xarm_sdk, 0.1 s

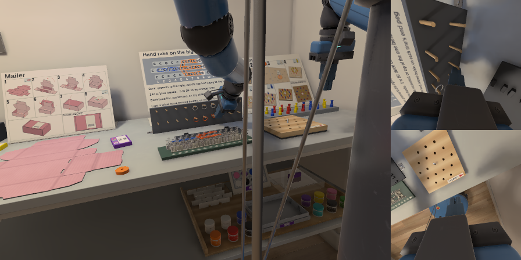R 435 -187 163, 14 0 -99, 0 -100 0, 2. L 654 114 47, 61 30 -73, -74 -12 -66, 1. Base. Camera -223 172 250, 96 4 -28, 2 -100 -8
right.set_servo_cartesian([434.6, -186.8, 163.3, 179.9, -8.0, 0.2])
right.set_gripper_position(14)
left.set_servo_cartesian([653.8, 114.0, 47.1, -137.8, 8.8, -73.2])
left.set_gripper_position(11)
base.move(0.0, 0.0, 0.0)

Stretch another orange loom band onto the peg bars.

right.set_servo_cartesian([434.7, -186.8, 163.2, 179.9, -8.1, 0.2])
right.set_gripper_position(52)
left.set_servo_cartesian([654.6, 114.1, 47.7, -137.8, 8.8, -73.2])
left.set_gripper_position(0)
base.move(-0.1, -0.1, 0.0)
